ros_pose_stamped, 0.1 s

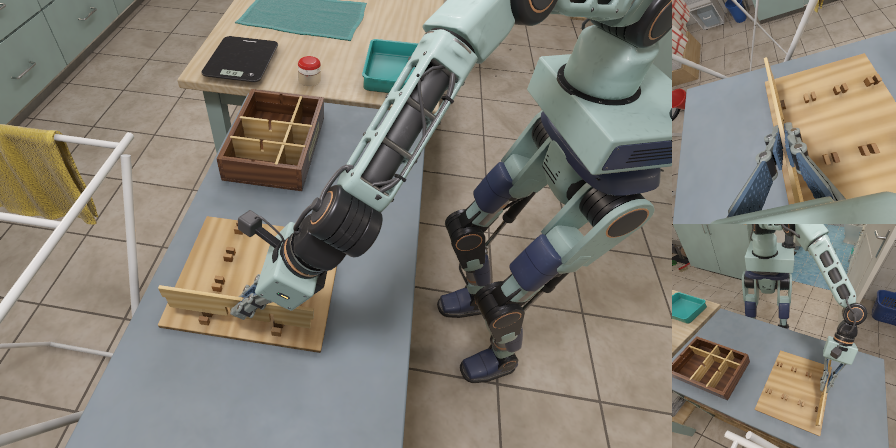R 727 279 75, 52 -18 -84, -32 -95 0, 5. Base. Camera 663 674 720, -13 -64 -76, -98 17 2
pose: {position: {x: 0.7265, y: 0.2786, z: 0.0748}, orientation: {x: 0.946, y: -0.157, z: 0.281, w: 0.046}}
gripper: {position: 0.0050}
base: {forward: 0.0000, left: 0.0000, turn_left: 0.000}

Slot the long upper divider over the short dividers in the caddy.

pose: {position: {x: 0.7255, y: 0.2742, z: 0.1168}, orientation: {x: 0.945, y: -0.161, z: 0.281, w: 0.047}}
gripper: {position: 0.0000}
